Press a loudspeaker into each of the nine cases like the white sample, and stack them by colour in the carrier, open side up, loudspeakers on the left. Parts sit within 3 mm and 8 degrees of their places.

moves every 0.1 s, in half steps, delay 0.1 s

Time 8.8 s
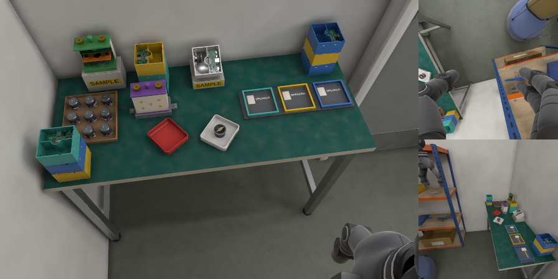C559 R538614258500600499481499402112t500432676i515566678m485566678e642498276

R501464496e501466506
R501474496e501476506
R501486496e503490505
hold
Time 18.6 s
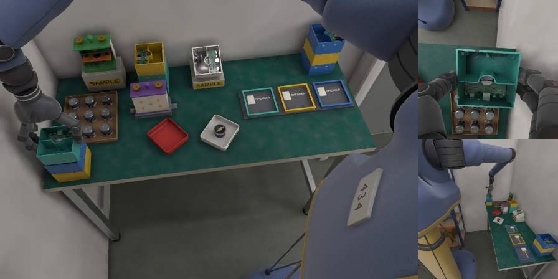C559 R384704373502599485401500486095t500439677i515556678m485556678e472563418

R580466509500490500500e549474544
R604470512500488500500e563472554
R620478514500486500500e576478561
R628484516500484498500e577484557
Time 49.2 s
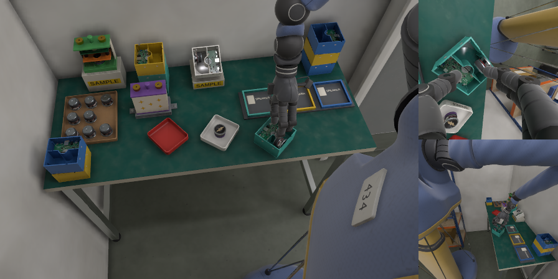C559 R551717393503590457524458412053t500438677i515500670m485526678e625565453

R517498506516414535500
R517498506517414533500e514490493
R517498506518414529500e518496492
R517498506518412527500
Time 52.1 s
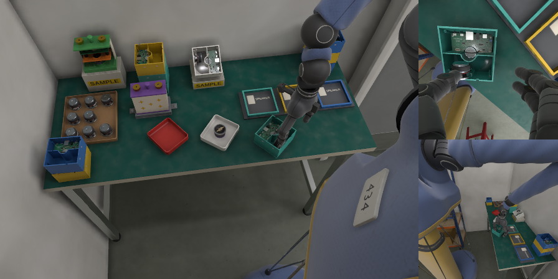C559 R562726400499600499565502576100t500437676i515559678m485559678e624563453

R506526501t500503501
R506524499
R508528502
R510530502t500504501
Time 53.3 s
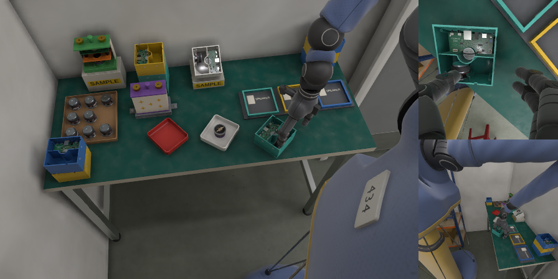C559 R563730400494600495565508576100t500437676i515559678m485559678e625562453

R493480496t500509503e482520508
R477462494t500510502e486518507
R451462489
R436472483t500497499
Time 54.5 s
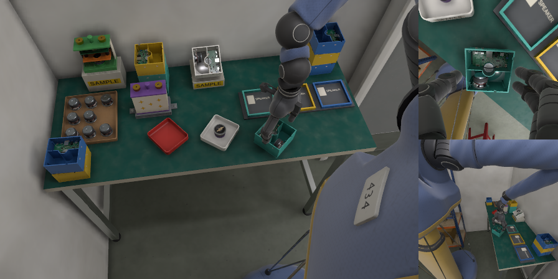C559 R549722398500600500565500576098t500439677i515559678m485559678e615570457

R501536496
R503544497
R501538496
R502524499
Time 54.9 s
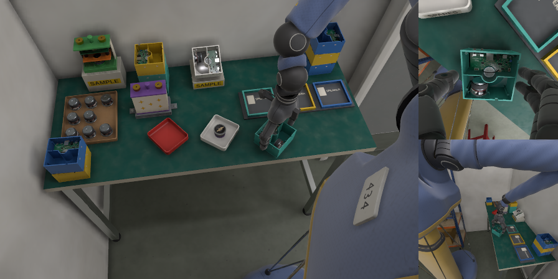C559 R549731398500600500565500576111t500433677i515566678m485566678e610573458

R501510496
hold
hold
hold
Rt500508500i500493500m500492500
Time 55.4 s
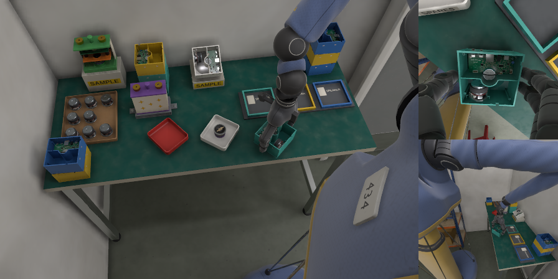C559 R549733398500600500565500576111t500432677i515566678m485566678e608575458

Ri500489500m500489500
Rt500506500
Rt500501500i500496500m500501500
Rt500499500i500499500m500499500
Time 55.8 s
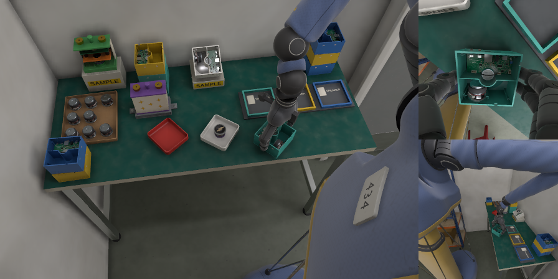C559 R549733398500600500565500576099t500438677i515558678m485559678e608575458

Rt500506500i500496500m500494500
Rt500512500i500491500m500489500
Rt500513500i500490500
R502494499t500515499i500487499m500487499
R500486498500502500500
R499476504500512500500
R495470511500524500500t500515500
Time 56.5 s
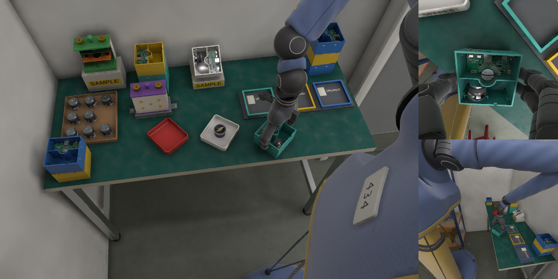C559 R549732398500600500566500575095t500439676i515556678m485557678e609574458

R491470522500542500500i500489500m500488500
R486474534500562500500
R482480541500578500500
R479486546500586500500
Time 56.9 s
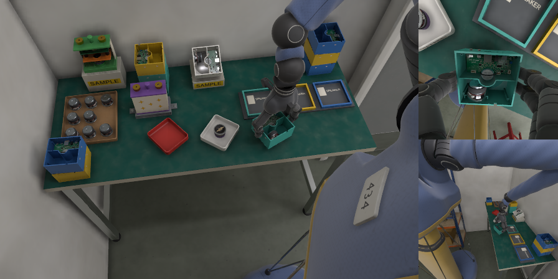C559 R547726404500600500588500547095t500439677i515556678m485557678e613571457

R480490551500590500500e518494494
R480490551502592500500
R480490549502592500500
R480490549500590500500
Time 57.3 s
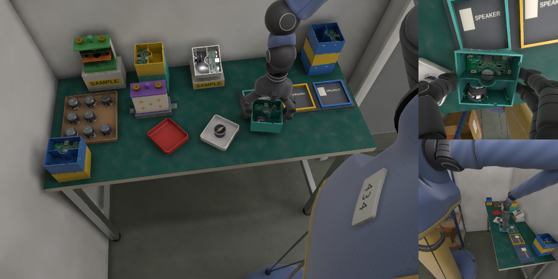C559 R542725415500600500598500483095t500439677i515556678m485557678e616569456

R480492549500590500500
R480490551502590500500
R480492551502590500500
R481492547500588502500
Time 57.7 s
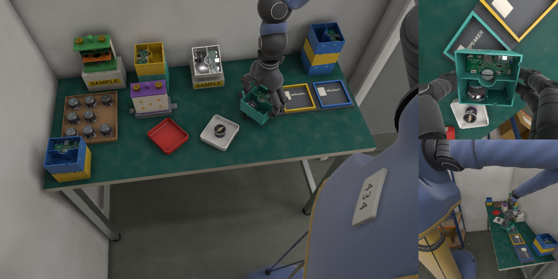C559 R537724426500600500567500426095t500439677i515556678m485557678e616568456

R482496541501576502500
R488500532502560500500
R491504520500542500500
R495504511500524500500
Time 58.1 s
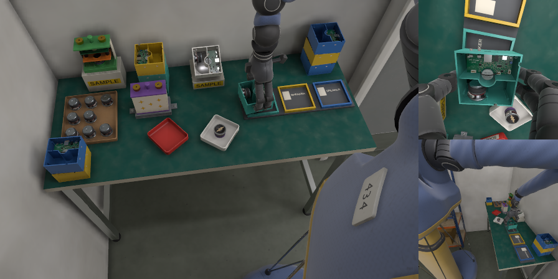C559 R534724434500600500521500402095t500439677i515556678m485557678e616568456

R500502502502510500500
hold
hold
R500496498
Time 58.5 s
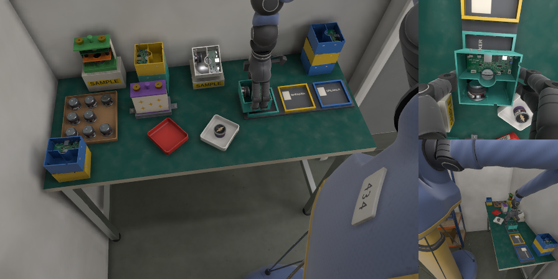C559 R533725435500600501514501401095t500439677i515556678m485557678e615569457

hold
R505498497
R513498499500500502500
R522498501
R530500503500502502500
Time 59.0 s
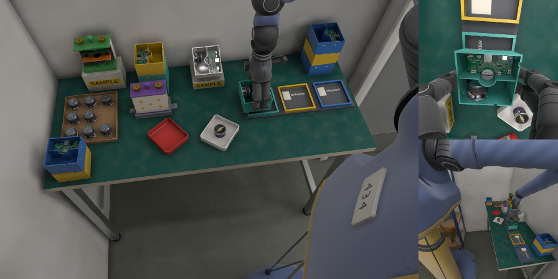C559 R534725436500600500514500401095t500439677i515556678m485557678e616568456

R529506501
R518512500
R511516498
R504518499
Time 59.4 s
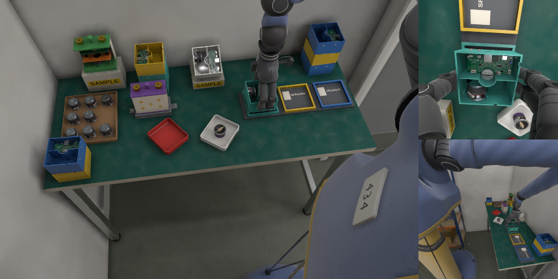C559 R539727436499600500513500401095t500439677i515556678m485557678e618567455

R500514498
R500508498
R500502498
hold
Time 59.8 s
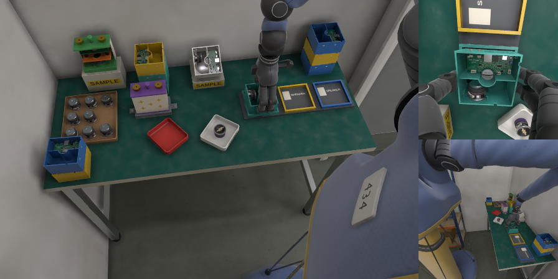C559 R540731436499600500513500401095t500439677i515556678m485557678e616568456

hold
Rt500508500i500494500m500494500
Rt500501500i500500501m500500501
R500496498t500498500i500502500m500502500
R501494496t500497500i500503500m500503500
R501486496t500496500i500503500m500503500
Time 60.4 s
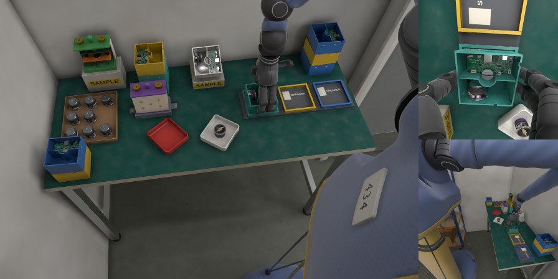C559 R540731437499600500513500401098t500438676i515558679m485558678e617568456

R500474498500500500500t500493500i500508500m500508500
R502460499t500495500
R502454499t500498500
R501458496
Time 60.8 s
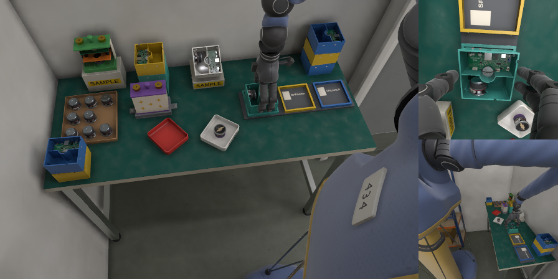C559 R540726437499600500513500401111t500431677i515565679m485565678e619566455

R500468498
hold
R500494498
hold
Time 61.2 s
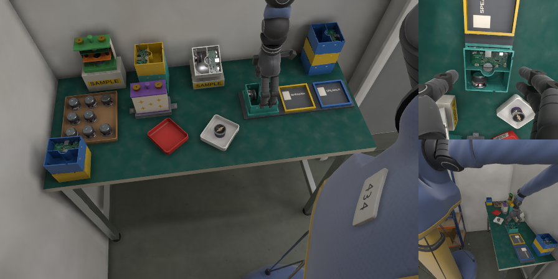C559 R540720437499600500513500401112t500432677i515566678m485566678e622563454

hold
R510486502500506500500
R518474510502514500500
R534456522502524500500e548474478
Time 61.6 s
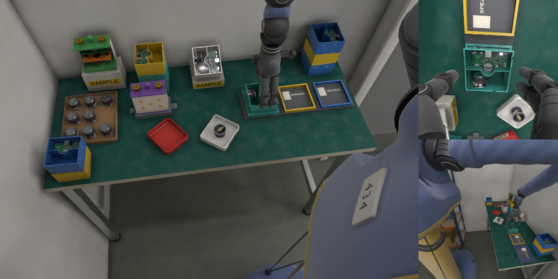C559 R540720437499600500512500401112t500432677i515566678m485567678e623563454

R548440534502534500500e567464469
R563426546504546501500e584450456
R573420554505554503500e591444445
R580424560505560503500e590446441
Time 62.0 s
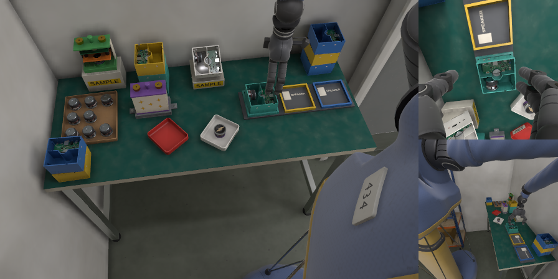C559 R549708445499600502488502401112t500432677i515566678m485567678e636555447

R583428565505562503500e580452441
R587438568505566503500e573460441
R592450571505568505500e570468440
R596466574507570506500e562476445
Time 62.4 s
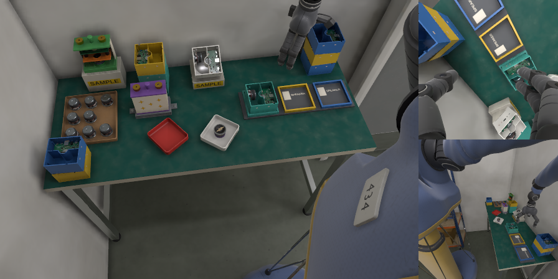C559 R566693459498600507445505417112t500432677i515566678m485567678e655544434

R598478574507572506500e555488451
R594494573506570508500e544502461
R590508571506566508500e536508469
R575518559506556508500
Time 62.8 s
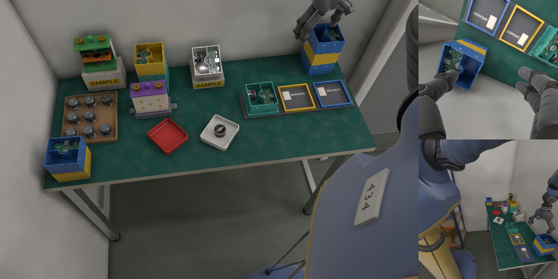C559 R587689475498599511410503456112t500432677i515566678m485567678e668540423

R555520544505542505500
R531516524503526503500
R514512511502512500500
R504506501502504500500
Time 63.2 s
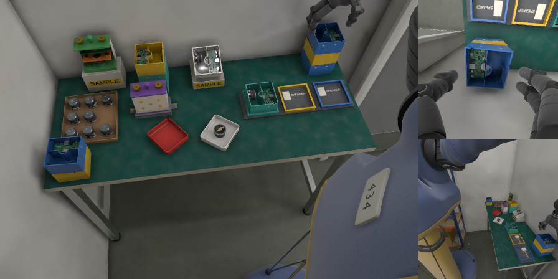C559 R599693485498599515401500487112t500432677i515566678m485567678e672542419

hold
R499496498
hold
hold
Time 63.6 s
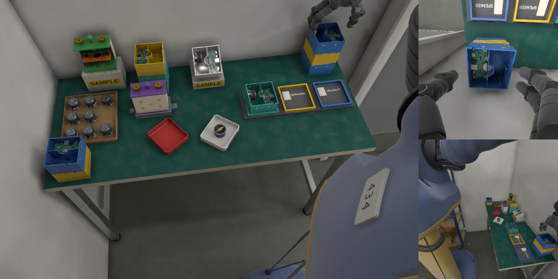C559 R600694486498599515401499489112t500432677i515566678m485567678e672543419

hold
R496498499
R494498499
hold
hold
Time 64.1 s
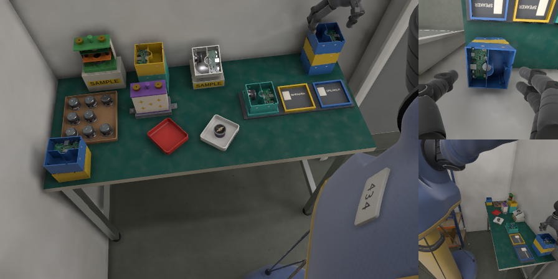C559 R600694486498599515401499488112t500432677i515566678m485567678e672543420

hold
R499508498
R499522498
R497538497e485526521
